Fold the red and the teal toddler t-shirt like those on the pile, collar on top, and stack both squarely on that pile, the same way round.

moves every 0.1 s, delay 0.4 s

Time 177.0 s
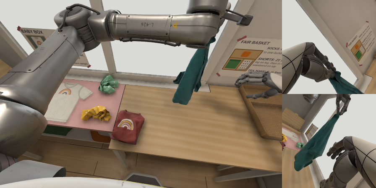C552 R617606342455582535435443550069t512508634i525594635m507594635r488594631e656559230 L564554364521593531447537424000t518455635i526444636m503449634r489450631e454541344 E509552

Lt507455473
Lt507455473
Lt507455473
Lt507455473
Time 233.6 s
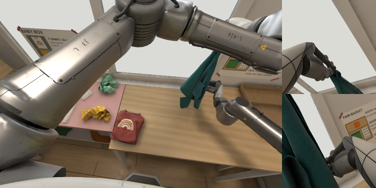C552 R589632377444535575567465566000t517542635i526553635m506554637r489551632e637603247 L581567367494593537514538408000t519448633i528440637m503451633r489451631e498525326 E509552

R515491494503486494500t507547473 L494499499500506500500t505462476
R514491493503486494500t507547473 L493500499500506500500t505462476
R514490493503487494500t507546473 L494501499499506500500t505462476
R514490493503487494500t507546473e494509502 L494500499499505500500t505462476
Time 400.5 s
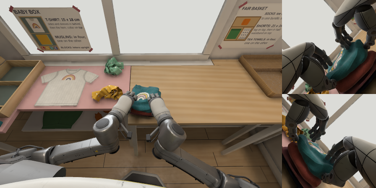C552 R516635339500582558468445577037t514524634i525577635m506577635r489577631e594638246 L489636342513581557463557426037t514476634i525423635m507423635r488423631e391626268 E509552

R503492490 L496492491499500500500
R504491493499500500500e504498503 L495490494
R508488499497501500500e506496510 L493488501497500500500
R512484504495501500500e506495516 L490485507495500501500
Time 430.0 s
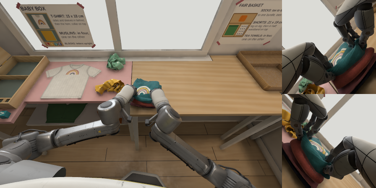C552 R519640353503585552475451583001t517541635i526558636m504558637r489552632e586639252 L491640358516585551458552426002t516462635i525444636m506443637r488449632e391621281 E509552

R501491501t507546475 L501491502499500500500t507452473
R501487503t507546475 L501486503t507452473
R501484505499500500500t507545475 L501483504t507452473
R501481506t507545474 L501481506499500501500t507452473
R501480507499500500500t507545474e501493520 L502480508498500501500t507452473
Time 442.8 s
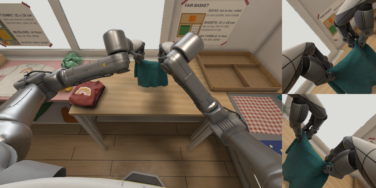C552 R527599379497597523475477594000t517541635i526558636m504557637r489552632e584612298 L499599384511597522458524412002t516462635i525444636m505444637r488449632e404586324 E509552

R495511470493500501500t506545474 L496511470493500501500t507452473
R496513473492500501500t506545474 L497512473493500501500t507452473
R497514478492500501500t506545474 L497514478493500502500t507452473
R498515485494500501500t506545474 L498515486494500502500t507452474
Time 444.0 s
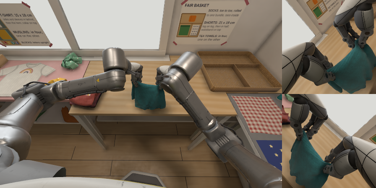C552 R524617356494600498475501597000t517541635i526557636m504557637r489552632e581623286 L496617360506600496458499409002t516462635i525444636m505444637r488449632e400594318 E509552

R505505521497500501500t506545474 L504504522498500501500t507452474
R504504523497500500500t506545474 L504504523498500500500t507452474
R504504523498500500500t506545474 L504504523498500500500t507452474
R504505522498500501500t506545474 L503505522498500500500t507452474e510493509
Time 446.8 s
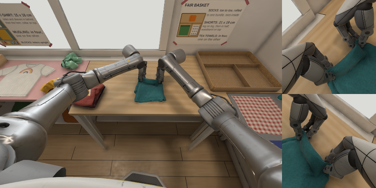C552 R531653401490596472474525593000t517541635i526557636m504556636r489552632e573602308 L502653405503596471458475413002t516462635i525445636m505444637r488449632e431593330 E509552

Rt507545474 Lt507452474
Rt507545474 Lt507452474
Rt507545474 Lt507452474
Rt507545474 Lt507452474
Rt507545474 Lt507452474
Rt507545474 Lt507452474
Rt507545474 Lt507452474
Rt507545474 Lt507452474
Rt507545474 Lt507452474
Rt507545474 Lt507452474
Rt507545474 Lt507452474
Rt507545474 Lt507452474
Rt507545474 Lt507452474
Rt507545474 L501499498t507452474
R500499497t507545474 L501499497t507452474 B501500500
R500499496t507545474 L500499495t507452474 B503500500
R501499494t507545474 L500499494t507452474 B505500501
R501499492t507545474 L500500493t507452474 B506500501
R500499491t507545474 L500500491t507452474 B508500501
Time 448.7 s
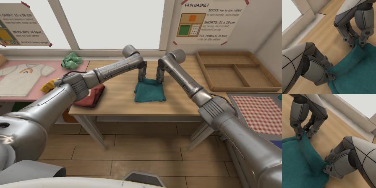C552 R531653401490596472474524593000t517541635i526557636m504556636r489552632e573602308 L502653405502596471458475413002t516462635i525445636m505444637r488449632e432593330 E509552

R500499489t507545474 L500499489t507452474 B510500501
R501499487t507545474 L501499488t507452474 B511500501
R501500486t507545474 L500499487t507452474 B513500502
R501500485500501500500t507545474 L500499485500501500500t507452474 B514501502
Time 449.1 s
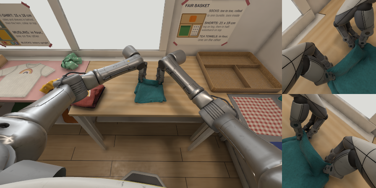C552 R531653399490596472474524593000t517541635i526557636m504556636r489552632e574604306 L503653403502596471458475413002t516462635i525445636m505444637r488449632e430593329 E509552

R501499485t507545474 L501499484t507452474 B514501502
R500499483t507545474 L500499484t507452474e494501498 B515500502
R500499482t507545474 L500499483t507452474 B516500502
R501500483t507545474 L501500483t507452474 B516500502
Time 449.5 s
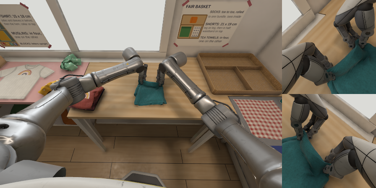C552 R531653394490596473474524594000t517541635i526557636m504556636r489552632e577608303 L503653398502596472458475413002t516462635i525445636m505444637r488449632e427595328 E509552

R501500483t507545474 L501500483t507452474 B516500502
R501499483t507545474 L500499483500501500500t507452474 B516500502
R500499483499501500500t507545474 L500499484t507452474 B516501502
R500499484t507545474 L500499485t507452474 B515501502
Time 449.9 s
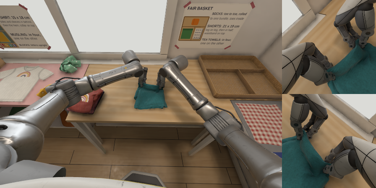C552 R532653387490596473475524594000t517541635i526557636m504556636r489552632e580613298 L503653392502596472458475413002t516462635i525445636m505444637r488449632e423597326 E509552

R500500485t507545474 L500499485t507452474 B514500501
R500499486t507545474 L501499485499501500500t507452474 B513500501
R501499487t507545474 L501499487t507452474 B512500502
R501499489t507545474 L500499489t507452474 B510500502
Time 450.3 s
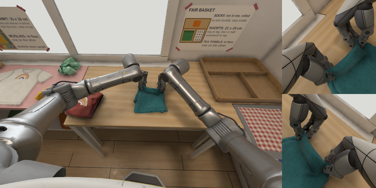C552 R532653380490596473476524594000t517541635i526557636m504556636r489552632e582617293 L503653385502596472457476413002t516462635i525445636m505444637r488449632e419600323 E509552

R500499490t507545474 L500499490t507452474 B509500501
R500499491t507545474 L500499492t507452474 B508501501
R500499493t507545474 L500500494t507452474 B506500501
R500499496t507545474 L500500496t507452474 B503500500
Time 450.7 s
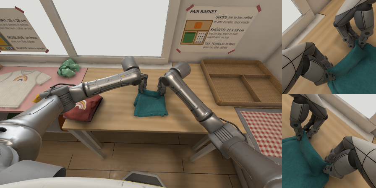C552 R532653374490596473476524594000t517541635i526557636m504556636r489552632e584620289 L503653379502596472456475414002t516462635i525445636m505444637r488449632e417601321 E509552

R501499497t507545474 L500499497t507452474 B502500500
Rt507545474 Lt507452474
Rt507545474 Lt507452474
Rt507545474 Lt507452474
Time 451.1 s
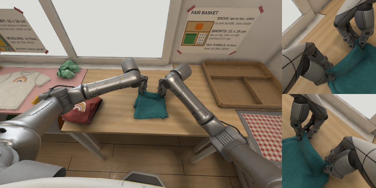C552 R532653371490596473476524594000t517541635i526557636m504556636r489552632e585622286 L503654376502596471456475414002t516462635i525445636m505444637r488449632e416602320 E509552

Rt507545474 Lt507452474
Rt507545474 Lt507452474
Rt507545474 Lt507452474
Rt507545474 Lt507452474
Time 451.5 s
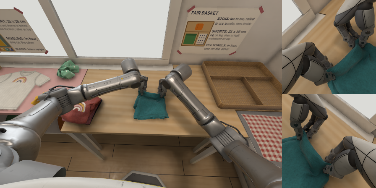C552 R532653371490596473476524594000t517541635i526557636m504556636r489552632e585622286 L503654376502596471456475414002t516462635i525445636m505444637r488449632e416602320 E509552

Rt507545474 Lt507452474
Rt507545474 Lt507452474
Rt507545474 Lt507452474
Rt507545474 Lt507452474
Rt507545474 Lt507452474
Rt507545474 Lt507452474
Rt507545474 Lt507452474
Rt507545474 Lt507452474
Rt507545474 Lt507452474
Rt507545474 Lt507452474
Rt507545474 Lt507452474
Rt507545474 Lt507452474
Rt507545474 Lt507452474
Rt507545474 Lt507452474
Rt507545474 Lt507452474
Rt507545474 Lt507452474
Rt507545474 Lt507452474
Rt507545474 Lt507452474
Rt507545474 Lt507452474
Rt507545474 Lt507452474
Rt507545474 Lt507452474
Rt506545474 Lt507452474
R500499500t505539480i494478489m502488493r500503500 L501499500t505458479i494522489m500512492r500497500
R500499502t501515493i498496496m502503497r500509500 L501499501t501482492i498503497m501497497r500488501
R499499503t498488499i499516499m502517499r500521501 L502499502t498509499i500483501m502481499r500477500
R499498503t497480500i499522500m500521500r500522500 L502499503t497518499i500482499m502484499r500476500
R499498503t496477500i498521499m500520499r500515499 L502498503t497521500i499477499m501481500r500484499
R499498503t498487500i499511500m500509500r500510499 L502498502t498512500i499487499m500490500r500492499
R499499503t499497500i500502500 L503499502t500503500i500494500m500495500
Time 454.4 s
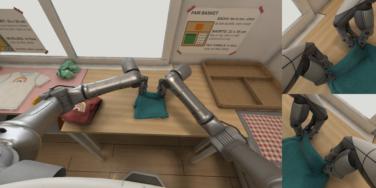C552 R532653372490596472476525594002t517542634i526560636m506561636r489557632e585621287 L503654376502596471456475414004t517461634i525442636m505440636r488441632e416602320 E509552

R499499503m500499500 L503499503t500499500i500501500
R499499503m500499500 L502499503
R499498503t500501500 L502498502i500501500
R499498503 L502498502
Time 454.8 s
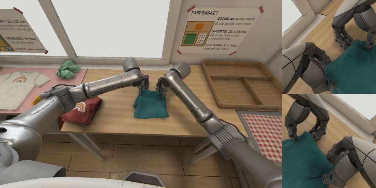C552 R531653373490596472476525594045t514520634i524581635m506581635r488578631e584620288 L504653378502596471456475414044t514480634i524419635m507420635r488421631e417602321 E509552

R499498503 L502498503
R499499503 L502499503
R499499502 L502499503
R499499501502500500500 L501499501501499500500
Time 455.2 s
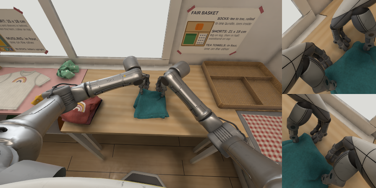C552 R531653375490596472476525594042t514521634i525580636m506580635r488580631e583620289 L505653379502596471456475414042t514478634i525420635m507420635r488420631e419601322 E509552

R500498499504499500500 L499498499503498499500
R500498497506498501500 L498498498506496498500
R500498497509497501500 L497498498508494497500
R501498497511496501500 L496498497509493496500
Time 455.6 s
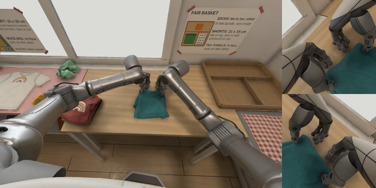C552 R530653377490596473476524594042t514522634i525580636m506580635r488580631e583619291 L506653381502596471456475414042t514478634i525420635m507420635r488420631e420601323 E509552

R502497497513495501500 L496497497510493496500
R502496497513496501500 L497497497511493496500
R502496496513496501500 L498496497511492496500
R502496496513496501500 L498495497511492496500
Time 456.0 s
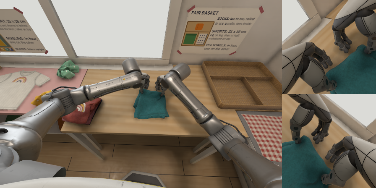C552 R530652377490598483472514595042t514522634i525580636m506580635r488580631e584621288 L505653381507598480462485409042t514478634i525420635m507420635r488420631e418604320 E509552

R502495496513495501500 L499495497511492496500
R502494496513495502500 L499494497511492496500
R503494496513496502500 L499494496511492496500
R503494496513496501500 L499494496511492496500
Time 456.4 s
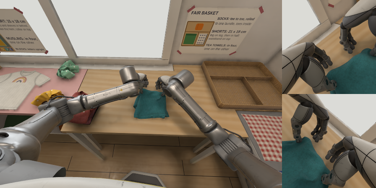C552 R531651377489599502466494594042t514522634i525580636m506580635r488580631e588625280 L504651381514599498472502404042t514478634i525420635m507420635r488420631e414610313 E509552

R503494496513495501500 L500494496511492496500e504514485
R503494496512495501500 L500494497511492496500
R504494496512496501500 L500494496511492496500
R503492494512497502500 L499493493510493497500
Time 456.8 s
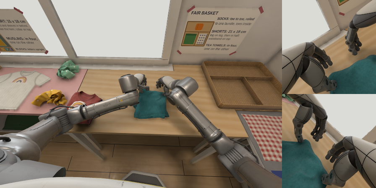C552 R532648376486597520460476588042t514522634i525580636m506580635r488580631e592629272 L504648381520597516485519403042t514478634i525420635m507420635r488420631e414617305 E509552

R503489489509498502500 L499490489508494497500
R503486482507499501500 L498486480506495497500
R502484474506500501500 L497484470505496498500e498509483
R502486468505500501500 L496486464505496498500e496509481
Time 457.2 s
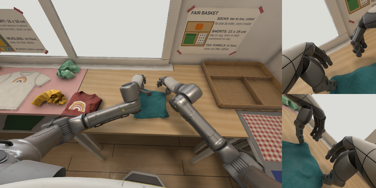C552 R533646376483591537455459579042t514522634i525580636m506580635r488580631e596631265 L503646381522592534498535406042t514478634i525420635m507420635r488420631e415624298 E509552

R501491467505500501500 L496491462505496498500
R501496469504500501500 L497496463504496499500
R501500470503500500500 L497500464503496499500
R500503470502500500500 L497503463502497499500e499510475
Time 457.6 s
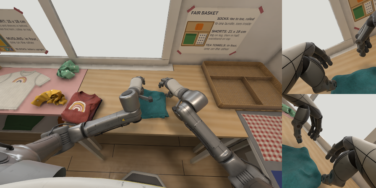C552 R534639367480586546455450574042t514522634i525580636m506580635r488580631e598634255 L503639371523587543506543410042t514478634i525420635m507420635r488420631e416629290 E509552

R500504470502500501500 L496505462502497500500e497508475
R499506470503500501500 L495507463502496500500e498508472
R499508471 L496509464502496500500e498507471
R499509476501499500500 L497509469501497500500e498506475
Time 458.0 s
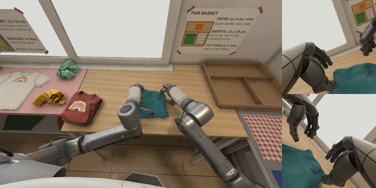C552 R535638354480583551455446571042t514522634i525580636m506580635r488580631e598637241 L501638356522584550512548413042t514478634i525420635m507420635r488420631e415634279 E509552

R499507482501499500500 L497508477501498500500e498504481
R499505490501500500500 L498506486e498502489
hold
R500500499
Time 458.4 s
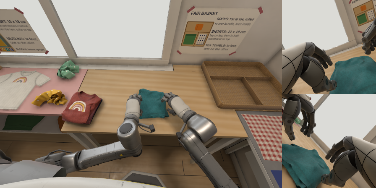C552 R535641342479581554456443569042t514522634i525580636m506580635r488580631e597638226 L499641341520582554517551416042t514478634i525420635m507420635r488420631e414638267 E509552

L500500499
hold
hold
R497500502 L501500504
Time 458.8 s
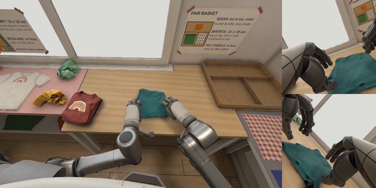C552 R535643339479581555455442568042t514522634i525580636m506580635r488580631e596638220 L499643336519581555518552416042t514478634i525420635m507420635r488420631e413639261 E509552

R494502506500501500500 L501502509
R491504511499502499500 L501504515499501500500
R488505513499503499500 L502506519499501501500
R488507513499503499500 L502506519499501501500e501497516
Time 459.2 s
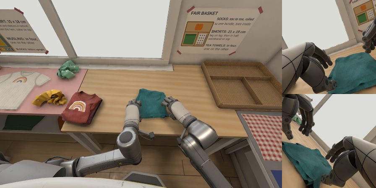C552 R535643339479581555455442568042t514522634i525580636m506580635r488580631e596638220 L499643336519582555518552416042t514478634i525420635m507420635r488420631e413639261 E509552

R489507512499503499500 L502507517499502501500e500496516
R492507508499503499500 L502508513499502501500e500497511
R496508504499502499500 L501509508e500498506
R498509501 L500508505
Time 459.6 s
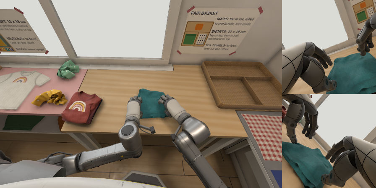C552 R531645344481582554457443570042t514522634i525580636m506580635r488580631e590641224 L500645343519582553516551415042t514478634i525420635m507420635r488420631e414638265 E509552

R499510500500501500500 L501509503
R500510500 L501510502
R500511500500500500500 L500510501
R499510500 L500510501
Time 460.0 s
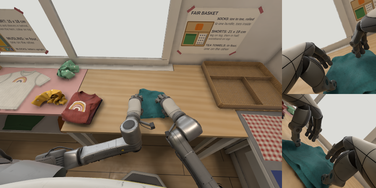C552 R528649347485583554459445573042t514522634i525580636m506580635r488580631e583643226 L501649348519583552514550414042t514478634i525420635m507420635r488420631e414637270 E509552

R500511499 L500510500
R500511499t499495501 L500508500
R499510500t498491502 L500508500
R499509500t498488502 L499507500t499507501
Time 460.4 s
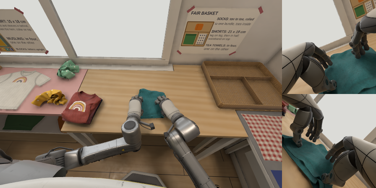C552 R528653347485583554459445573039t514525634i525580636m506580635r488580631e581643225 L501654350519583552514550415042t514478634i525420635m507420635r488420631e414637269 E509552

R498508497t497485502 L499505497t498510502
R497508494t497482502 L498504494t498512502
R497507490t496479503 L497504491t497515503e496500496
R497506487t496476503 L497503488t497517503
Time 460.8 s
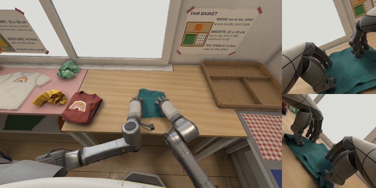C551 R528655348485583554459445573032t516532632i525580636m506580635r488580631e581643226 L501656351519583552514550415034t515471632i525420635m507420635r488420631e414637270 E509552

R497506486t495473503 L497503486t496520503
R497507485t495472503 L497504486t496522502
R497507486t495469502 L498504486t496523502
R498508486t495468502 L498504486499500501500t496525502
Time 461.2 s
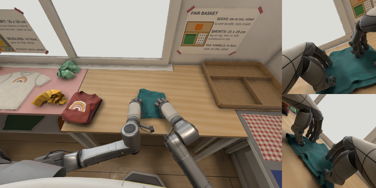C552 R528655345485583554459445573030t516533632i525580636m506580635r488580631e580643222 L500656347519583552514550415032t516468632i525420635m507420635r488420631e413638267 E509552

R498508486t495467501 L498505487t496526501
R498508486t494465501 L497505487t495528501
R498509487t494464500 L497505488t495529501e495499494
R498509490t494463499 L498506490t495529500
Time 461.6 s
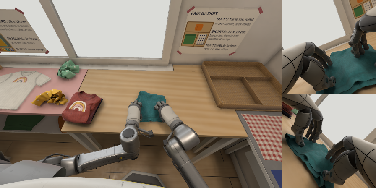C552 R527655340485582554459445573033t516531633i525580636m506580635r488580631e579643217 L499656342519583552515550415033t515470633i525420635m507420635r488420631e412638264 E509552

R499510493t494463499 L499506493t495530500
Rt494463498 Lt495531500
R500511497t497491501i499494499m500497500r500497500 Lt495531500
Rt500514496i499485496m500493498r500494500 Lt495532499
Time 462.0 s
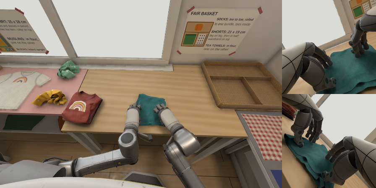C551 R526655335485582555459444572036t515528634i525580636m506580635r488580631e578643213 L499656337519583552514550415036t515473634i525420635m507420635r488420631e411638261 E509552

Rt502530489i498477493m500489496
Rt502528489i498480494m500488496r500496500
Rt500514495i499489497m500491498r500495500
Rt498502501i500495500m500495501r500492500
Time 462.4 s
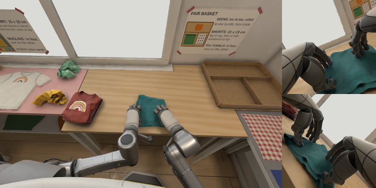C551 R526655334485583554459445573032t515530632i525576635m506578635r489579631e578642211 L498655336519583552514550415038t515474634i525420635m507420635r488420631e410638260 E509552

Rt497496503i500497501m500498502r500491500 Lt496528499
Rt497492504i500498501r500493500 Lt496526500
Rt497492504m500499501r500494500 Lt496524500
Rt498492503i501500501r500496500 Lt496522500
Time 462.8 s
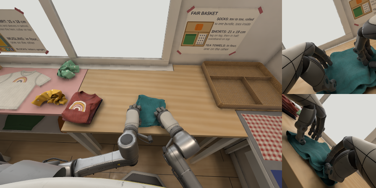C552 R525657333485583553459445573000t519549627i524563632m506566632r489572631e578642210 L498655336519583552514550414040t514477633i525420635m507420635r488420631e410638260 E509552

Rt498491503m500500501r500497500
Rt498491503m500500501r500498500 Lt497521500
Rr500498500 Lt497520500
Rt498491503 Lt497519500
